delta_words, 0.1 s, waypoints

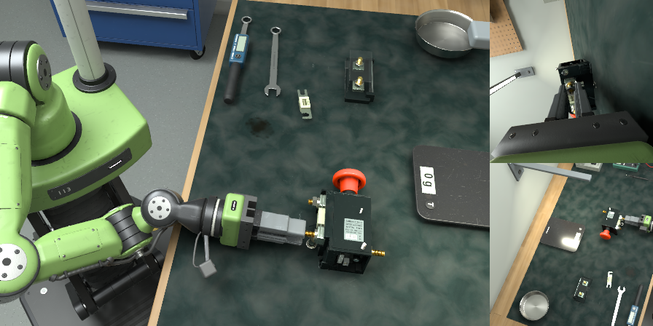R 88 719 390, 98 8 -16, -7 100 1, 17. Camera 1672, 0 80 59, 100 0 0

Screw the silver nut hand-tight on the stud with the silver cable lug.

R away 1 tipaway 0 open 10
